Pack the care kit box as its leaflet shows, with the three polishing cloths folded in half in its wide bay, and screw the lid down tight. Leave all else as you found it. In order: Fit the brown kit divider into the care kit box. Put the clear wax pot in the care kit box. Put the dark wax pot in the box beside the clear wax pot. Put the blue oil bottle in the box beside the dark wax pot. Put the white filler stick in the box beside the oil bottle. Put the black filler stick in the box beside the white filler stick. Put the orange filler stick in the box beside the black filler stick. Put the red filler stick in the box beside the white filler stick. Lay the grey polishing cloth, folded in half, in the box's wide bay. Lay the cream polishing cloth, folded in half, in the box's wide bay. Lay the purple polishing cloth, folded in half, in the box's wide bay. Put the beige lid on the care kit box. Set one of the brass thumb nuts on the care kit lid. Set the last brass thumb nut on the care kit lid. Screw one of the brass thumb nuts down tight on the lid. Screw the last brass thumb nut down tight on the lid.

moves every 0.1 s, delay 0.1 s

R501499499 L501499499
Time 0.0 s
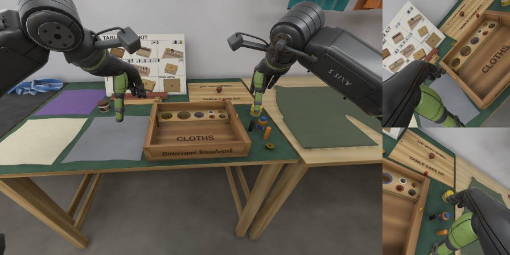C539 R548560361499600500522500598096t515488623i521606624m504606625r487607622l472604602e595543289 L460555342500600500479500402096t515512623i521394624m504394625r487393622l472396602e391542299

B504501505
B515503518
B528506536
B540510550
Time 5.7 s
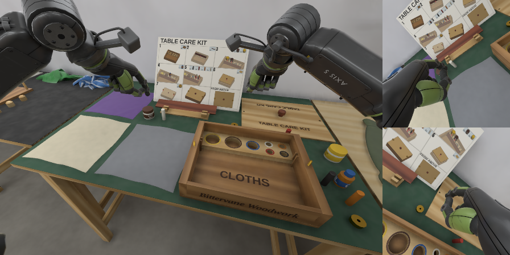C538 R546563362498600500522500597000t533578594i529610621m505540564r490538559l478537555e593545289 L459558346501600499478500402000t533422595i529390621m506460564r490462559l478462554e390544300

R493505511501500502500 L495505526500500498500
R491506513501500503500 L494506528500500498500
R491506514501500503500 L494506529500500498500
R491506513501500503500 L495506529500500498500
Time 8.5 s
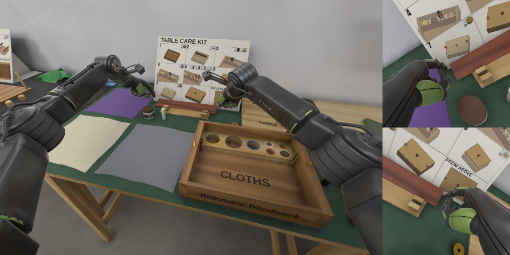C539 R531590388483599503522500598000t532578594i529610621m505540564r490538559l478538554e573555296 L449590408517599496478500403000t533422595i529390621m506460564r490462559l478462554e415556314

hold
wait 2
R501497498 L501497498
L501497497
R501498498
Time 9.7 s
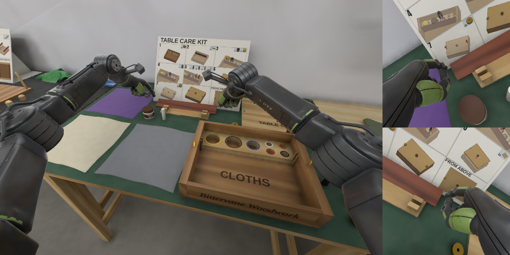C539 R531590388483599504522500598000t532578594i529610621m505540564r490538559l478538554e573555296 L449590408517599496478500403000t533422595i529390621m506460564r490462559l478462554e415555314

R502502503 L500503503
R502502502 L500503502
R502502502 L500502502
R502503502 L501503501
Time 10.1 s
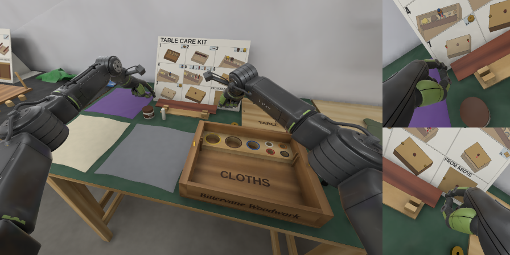C539 R532591390483599503522500598000t532578594i529610621m505540564r490538559l478538554e571556297 L448591410517599496478500403000t533422595i529390621m506460564r490462559l478462554e417556315

R502503501 L501504500
R502504500 L500504500
R502504500 L501503500
R501504500 L501503500
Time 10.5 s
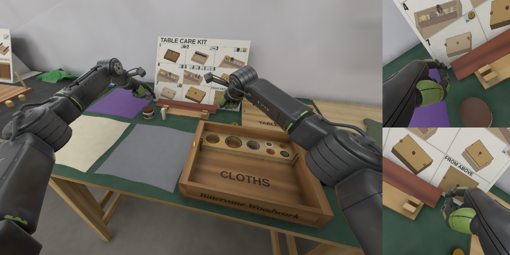C539 R533593391483599503522500598000t532578594i529610621m505540564r490538559l478538554e570556297 L448594411517599496478500403000t533422595i529390621m506460564r490462559l478462554e419557316

R501504499 L501503500
hold
hold
hold
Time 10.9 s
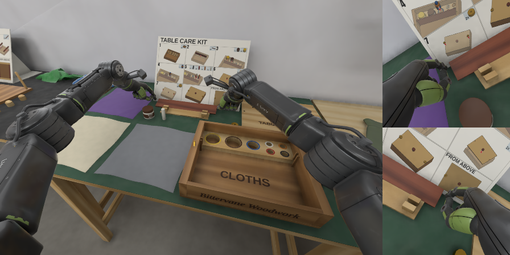C539 R533595391483599503522500598000t532578594i529610621m505540564r490538559l478538554e570557297 L448595411517599496478500403000t533422595i529390621m506460564r490462559l478462554e419557316

R500499499 L500499498
L500500498
R500500499
R501500498 L501500499
R501500498
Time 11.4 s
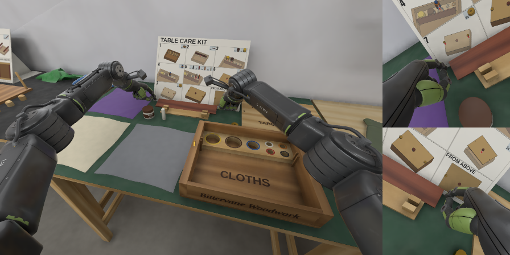C539 R533596392483599504522500598000t532578594i529610621m505540564r490538559l478538554e570557297 L448596411517599496478500403000t533422595i529390621m506460564r490462559l478462554e419558316

R501500499 L501500498
R501500499
R500500498 L500500498
R500500498
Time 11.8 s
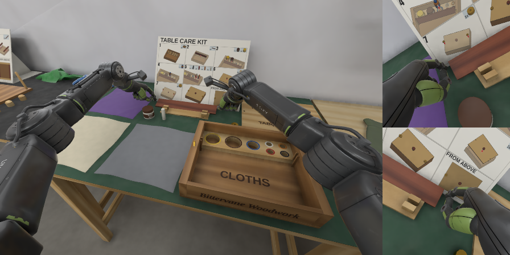C539 R533596392483599503522500598000t532578594i529610621m505540564r490538559l478538554e570558297 L448596411517599496478500403000t533422595i529390621m506460564r490462559l478462554e419558316

R501500498 L501500499
R501500499 L501500499
R501500499 L501500498
R501500498
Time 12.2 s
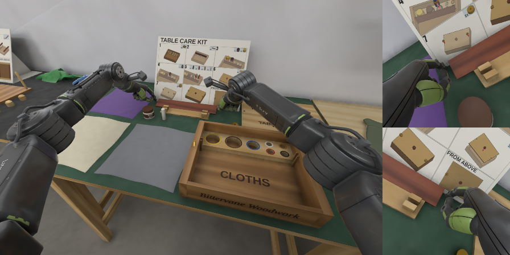C539 R533597392483599504522500598000t532578594i529610621m505540564r490538559l478538554e570558297 L448597411517599496478500403000t533422595i529390621m506460564r490462559l478462554e419558316

R501500498 L500500498
R501500499
R500500499 L501500499
R500500498
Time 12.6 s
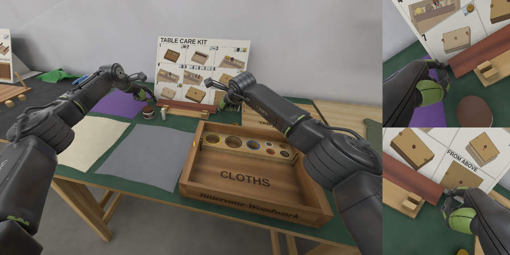C539 R533597392483599504522500598000t532578594i529610621m505540564r490538559l478538554e570558297 L448598411517599496478500403000t533422595i529390621m506460564r490462559l478462554e419559316

R501500498
R501500499 L501499498
R501500499 L501500498
R500500498
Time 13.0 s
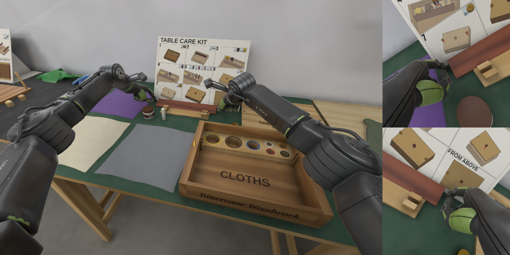C539 R533598392483599504522500598000t532578594i529610621m505540564r490538559l478538554e570559297 L448598411517599496478500403000t533422595i529390621m506460564r490462559l478462554e419559316

R501500498 L500500499
R501500498
R501500499 L501500498
hold
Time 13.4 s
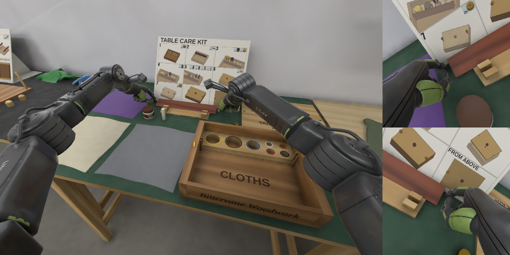C539 R533599391483599503522500598000t532578594i529610621m505540564r490538559l478538554e570559297 L448599411517599496478500403000t533422595i529390621m506460564r490462559l478462554e419559316

hold
R500499498
hold
L501499499
R501500499
L501500498
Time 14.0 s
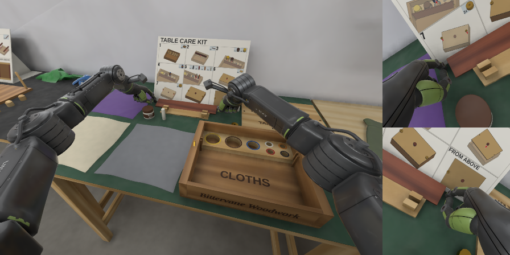C539 R533599391483599504522500598000t532578594i529610621m505540564r490538559l478538554e570559297 L448599411517599496478500403000t533422595i529390621m506460564r490462559l478462554e419559316

R500500498
R500500498
L501500499i499500500
R501501499 L501501499
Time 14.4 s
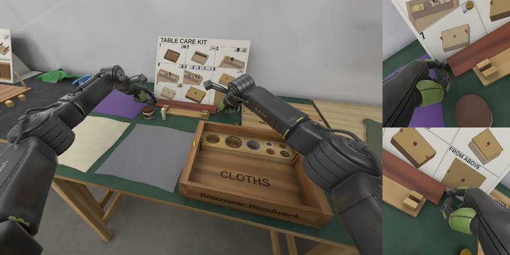C539 R533599392483599504522500598000t532578594i529610621m505540564r490538559l478538554e570559297 L448599411517599496478500403000t533422595i529390621m506460564r490462559l478462554e419559316

R501499499 L501499498
hold
L500498499i500500501
hold
hold
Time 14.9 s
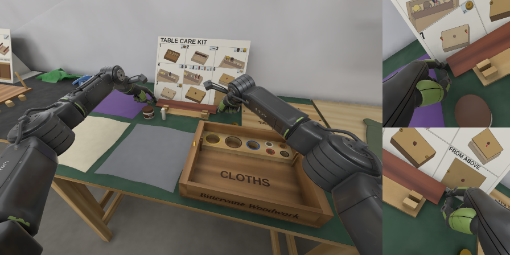C539 R533599392483599504522500598000t532578594i529610621m505540564r490538559l478538554e570559297 L448599411517599496478500403000t533422595i529390621m506460564r490462559l478462554e419559316

hold
R501498499 Li499501500
R501497499 L501498499
R501496499i499500501 L501496499
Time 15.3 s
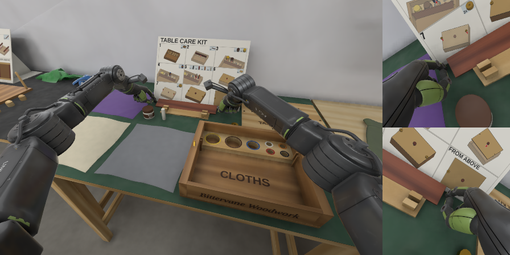C539 R533599392483599504522500598000t532578594i529610621m505540564r490538559l478538554e570559297 L448599411517599496478500403000t533422595i529390622m506460564r490462559l478462554e419559316

R500496500 L501496499i500499499
R500496500i500499500 L502495500
R500496500i500499500
R500497500 L502497499
